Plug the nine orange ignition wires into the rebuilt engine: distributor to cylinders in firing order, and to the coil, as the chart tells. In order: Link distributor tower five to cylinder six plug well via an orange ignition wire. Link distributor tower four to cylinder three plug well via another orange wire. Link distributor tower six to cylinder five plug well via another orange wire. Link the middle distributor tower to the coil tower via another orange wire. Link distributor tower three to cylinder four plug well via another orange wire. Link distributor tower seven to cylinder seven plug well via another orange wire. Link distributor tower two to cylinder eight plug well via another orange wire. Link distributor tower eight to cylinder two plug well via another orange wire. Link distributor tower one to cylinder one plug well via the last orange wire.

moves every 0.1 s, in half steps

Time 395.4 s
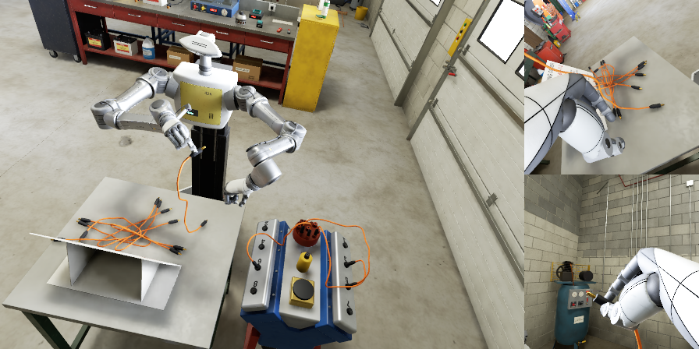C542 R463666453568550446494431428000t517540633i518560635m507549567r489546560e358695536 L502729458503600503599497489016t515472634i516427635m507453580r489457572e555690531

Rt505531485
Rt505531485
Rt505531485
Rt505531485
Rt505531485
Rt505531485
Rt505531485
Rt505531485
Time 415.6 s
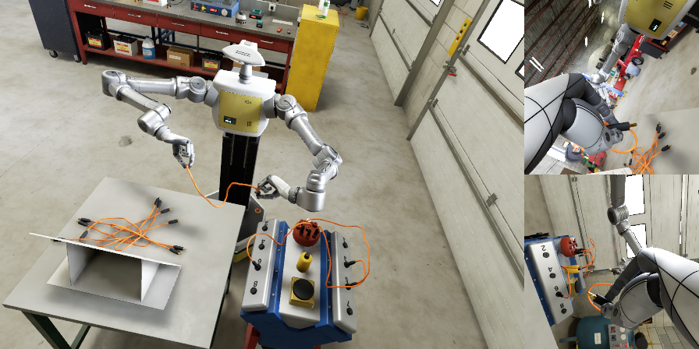C542 R452719495534565432594471519000t517540633i518560635m507549567r489546560e353687587 L528719464431572506548552429000t517461634i518441635m507452568r489453560e603710519

Lt504466484 B502573500
Lt504466484 B502571500
Lt504466484 B501569501
Lt504466484 B501565501
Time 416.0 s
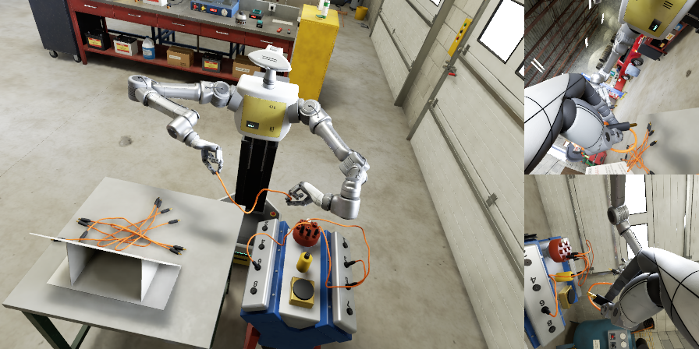C542 R479719491534565432594471519000t517540633i518560635m507549567r489546560e382687582 L554719460431572506548552429000t517461634i518441635m507452568r489453560e633710515

Lt504466484 B502560500
Lt504466484 B501554500
Lt504466484 B501547500
Lt504466484 B501539500
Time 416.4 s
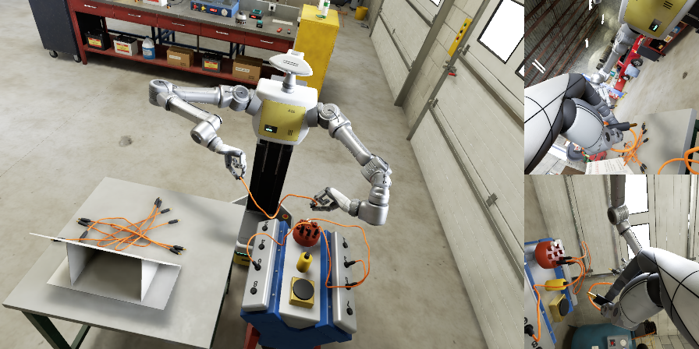C542 R506719487534565432594471519000t517540633i518560635m507549567r489546560e405687579 L581719456431572506548552429000t517461634i518441635m507452568r489453560e655710511

Lt504466484 B501530500
Lt504466484 B500522500
Lt504466484 B500513500
Lt504466484
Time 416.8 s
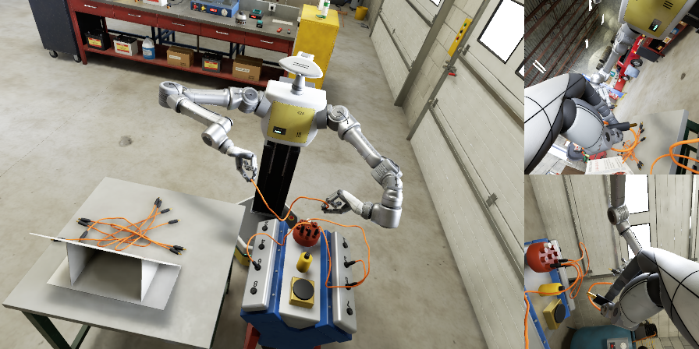C542 R515719485534565432594471519000t517540633i518560635m507549567r489546560e415687577 L591719455431572506548552429000t517461634i518441635m507452568r489453560e665710510

Lt504466484
Lt504466484
Lt504466484
Lt504466484
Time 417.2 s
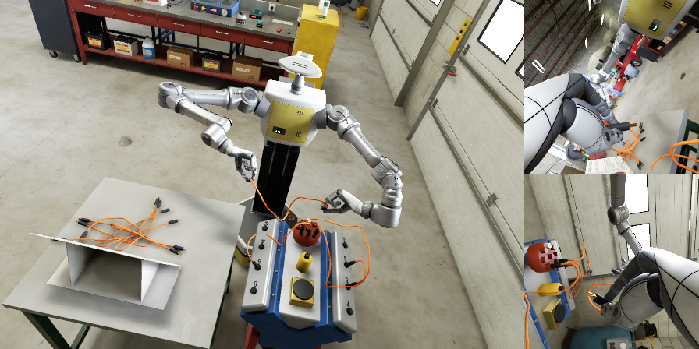C542 R514719485534565432594471519000t517540633i518560635m507549567r489546560e415687577 L590719455431572506548552429000t517461634i518441635m507452568r489453560e665710510

Lt504466484
Lt504466484
Lt504466484
Lt504466484
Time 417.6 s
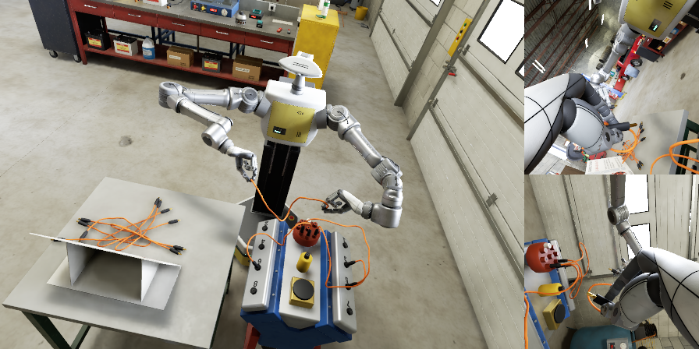C542 R515719485534565432594471519000t517540633i518560635m507549567r489546560e415687577 L590719455431572506548552429000t517461634i518441635m507452568r489453560e665710510

Lt504466484
Lt504466484
R511502503498498501500 L501506502496500501500t504466484
R523506502495494503500 L500518500492500500500t504466484
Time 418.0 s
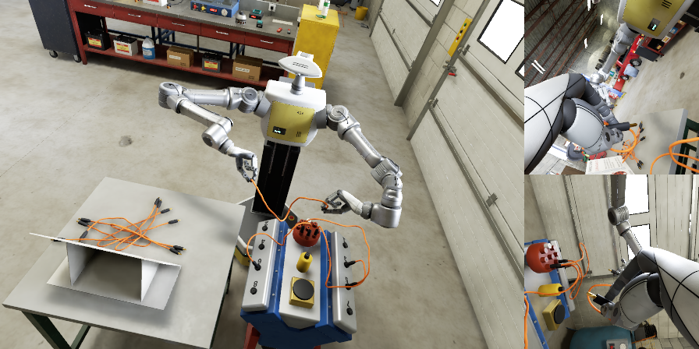C542 R516720485534565432594472520000t517540633i518560635m507549567r489546560e415687577 L590720455431572505548551429000t517461634i518441635m507452568r489453560e665710510

R544514501491486506500 L497536495485500500500t504466484
R562520500488480509500 L496554491477502500500t504466484
R574526499484478510500 L496568486473502501500t504466484
R579528500482476511500e531528430 L495572487471502501500t504466484e497530505
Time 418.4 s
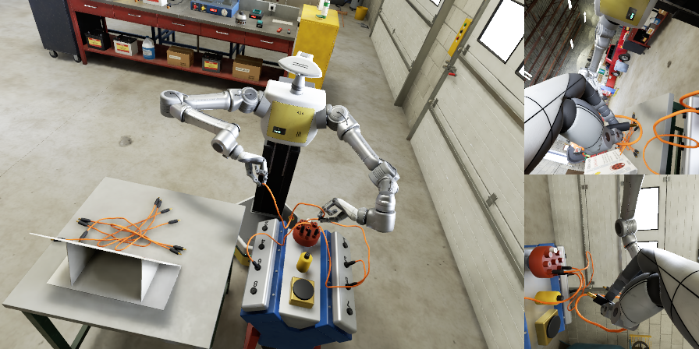C542 R529724485540561431591480536000t517540633i518560635m507549567r489546560e419692567 L589732451431572494548539421000t517461634i518441635m507452568r489453560e665715511

R581528500482476509500e536528431 L495574489469502500500t504466484e500530506
R581528502480476509500 L495574489469502500500t504466484e498530507
R579528502477478506500 L493574489469500500500t504466484
R579528502476480504500 L493574487469500500500t504466484
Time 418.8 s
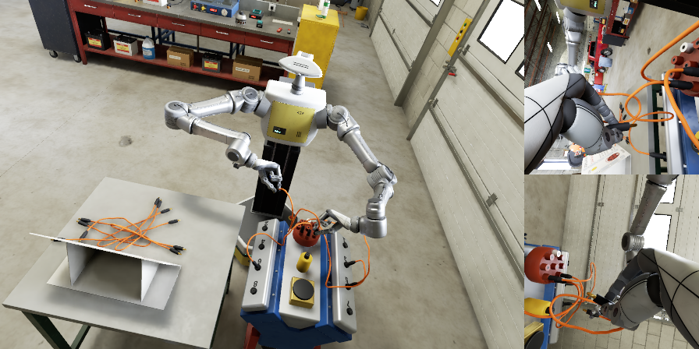C542 R546730484548553430585492553000t517540633i518560635m507549567r489546560e426698554 L588748448431570479547520414000t517461634i518441635m507452568r489453560e666722513

R579530502475486498500 L495574487469502500500t504466484
R579532502472492495500 L495570489473502501500t504466484
R580532504471500491500 L494562493479500499500t504466484
R580532506472506489500 L497550497485500500500t504466484
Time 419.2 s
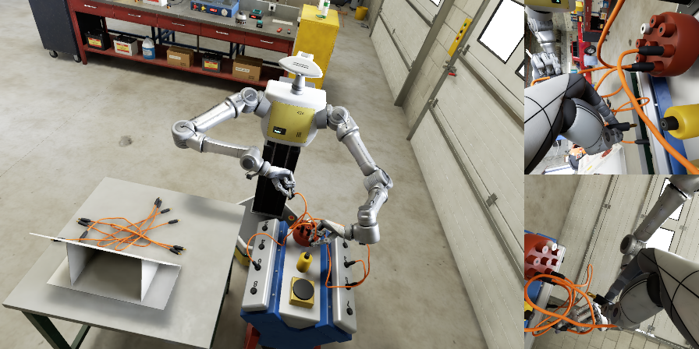C542 R563737484553537424582500557000t517540633i518560635m507549567r489546560e436716545 L587763444431565468546505411000t517461634i518441635m507452568r489453560e665730515

R580532506474514486500 L498534501t504465484i506533482
R581534502475520484500 L501520502t504465484e493504498
R579540502477524483500 Lt504465483
R575546501479526485500 L501500504t504465483
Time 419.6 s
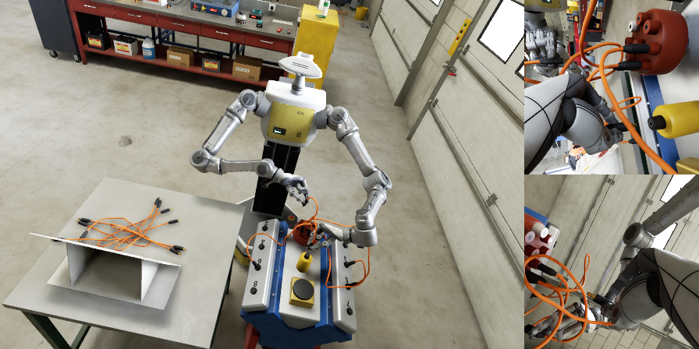C542 R580744484546519413589499546000t517540633i518560635m507549567r489546560e457756548 L587767444431564467546503411000t517461634i518440635m507452568r489453560e665732516

R567554503480528487500 Lt505464483i507534481
R559560505482526486500 Lt505464483
R545560505485520489500 Lt505464483
R530554503490514494500 Lt504463483i507535481
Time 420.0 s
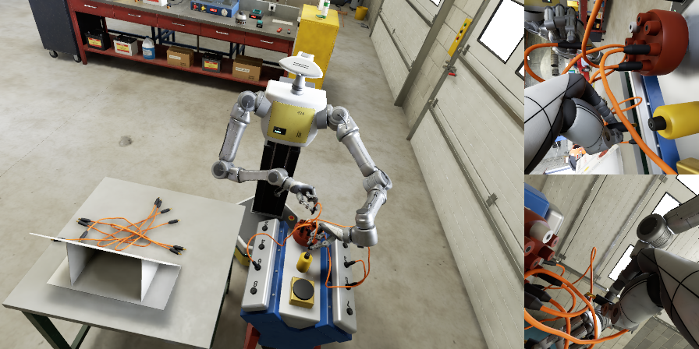C542 R591755484532506406595496532000t517540633i518560635m507549567r489546560e483782565 L587767444431564467546503411000t516462634i517440635m507452568r489453560e665732516

R513542503495508497500 Lt505463482
R502528501498504499500t508531485i506470484 Lt505463482
Lt505462482i507536480
Lt505462482
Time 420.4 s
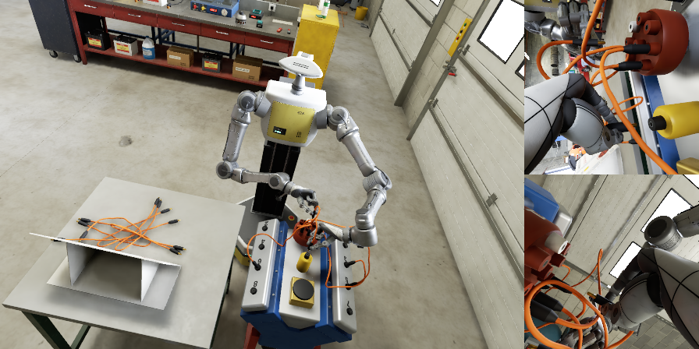C542 R592760484530505405595496530000t517540633i518560635m507549567r489546560e488787572 L587767444431564467546503411001t516462634i518439636m507452568r489453560e665732516

R499500502 L499498502t505462482
Lt505462482
Lt505462482
Lt505462482
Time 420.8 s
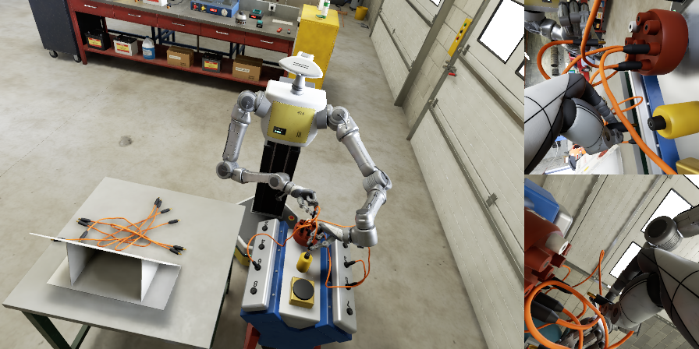C542 R592760484530505405595496530000t517540633i518560635m507549567r489546560e488787572 L587767444431564467546503411001t516462634i518439636m507452568r489453560e665732516

R497496503 Lt505462482
R494496502 L497498503t505462482
Lt505462482
Lt505462482
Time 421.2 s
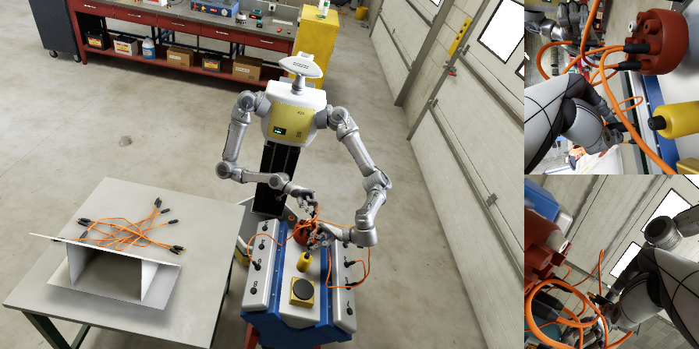C542 R591760484530505405595496530000t517540633i518560635m507549567r489546560e488787572 L587767444431564467546503411001t516462634i518439636m507452568r489453560e665732516

L499496502t505462482
Lt505462482
Lt505462482
Lt505462482
R499502502 L499502502t505462482
R499510502 L498506501499500498500t505462482
R499518502501500502500 L498512501501500496500t505462482
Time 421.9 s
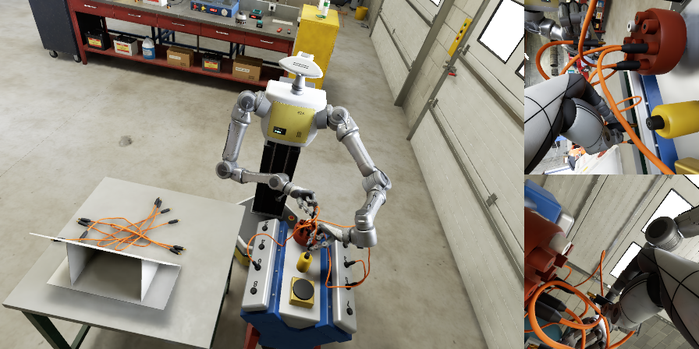C542 R591762484530505405595496530000t517540633i518560635m507549567r489546560e488787573 L587768444431565467546503411001t516462634i518439636m507452568r489453560e665733516

R499526502 L498518501502498493500t505462482
R499530502501500502500 L498520501502498493500t505462482
R499530502503500503500e503504512 L500516500t505462482
R499528502e502502508 L500510500t505462482
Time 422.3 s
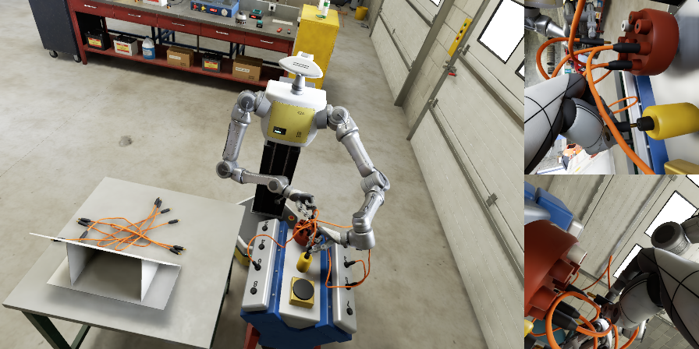C542 R591768484530507405595498530000t517540633i518560635m507549567r489546560e488788575 L587772443434568468546503411001t516462634i518439636m507452568r489453560e663733515

R498530501502500501500e500502506 L499510502t505462482
R498530501501500502500e499502504 L497508503t505462482
R499524502501500502500e499502504 L497506503t505462482
R499520502501500502500e499500502 Lt505462482
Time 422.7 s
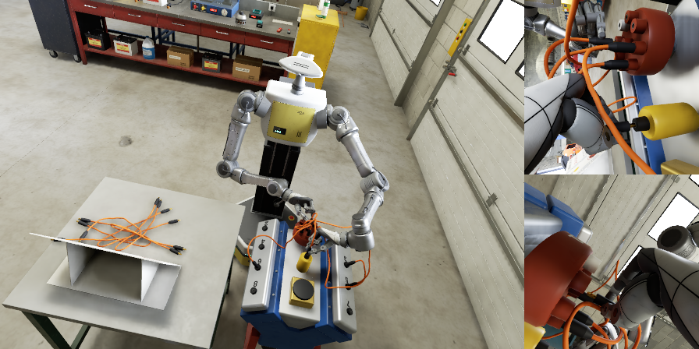C542 R592774484530507405595499530000t517539633i517561635m507549567r489546560e488789577 L587774443434568467546503411001t516463634i518439636m507452568r489453560e662734515

R497516503t504533485i507466482e501500502 L499502504t505462482
R498510501t504533484 Lt505462482
R498508501t504534484i507465481 Lt505462482
Rt504534484i507464481 Lt505462482
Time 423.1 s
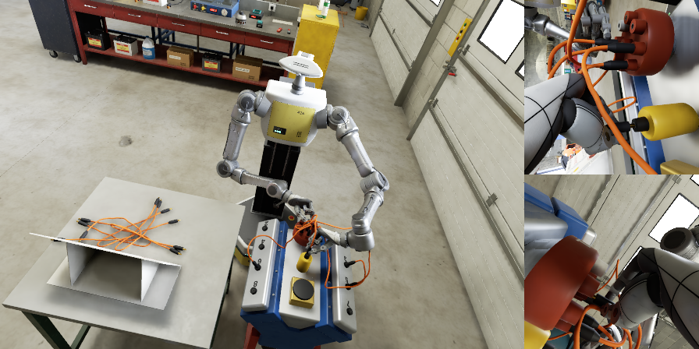C542 R592777484530508405596499530000t517539633i517562636m507549567r489546560e488789578 L587774443434568467546502411001t516463634i518439636m507452568r489453560e662734515

Rt504534484 L497500503t505462482
Rt504535484 Lt505462482
Rt504535484i507463480 Lt505462482
Rt504535484 Lt505462482
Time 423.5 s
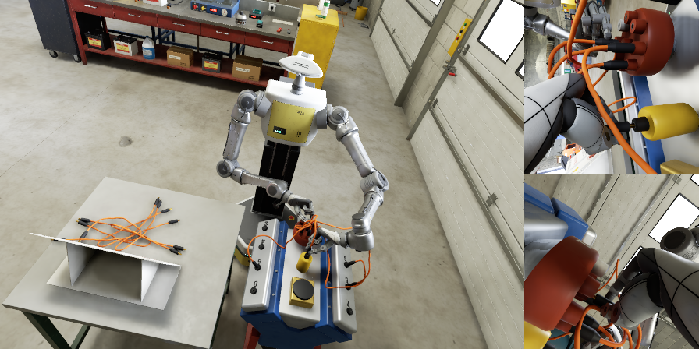C542 R592777484530508405596499530001t517538634i518562636m507549567r489546560e488789578 L587774443434568467546502411001t516463634i518439636m507452568r489453560e662734515

Rt504536483 Lt505462482
Rt504536483 Lt505462482
R496506501t504536483 L499504502t505462482
R496512501t504536483 L499510502t505462482
R498518501t504536483 L497516503t505462482
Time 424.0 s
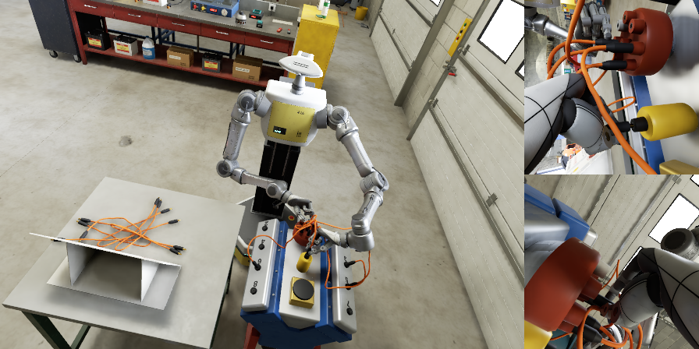C542 R591778484530508405595499530000t517539634i517562636m507549567r489546560e488789578 L587775443434568467546502411001t516463634i518439636m507452568r489453560e662734515

R498520501t504536483 L497520503t505462482
R498518501t504536483 L499518502t505462482
R498520499t505536483 L499522502t505462482
R498522499t505536483i508462480 L499522502t505462482
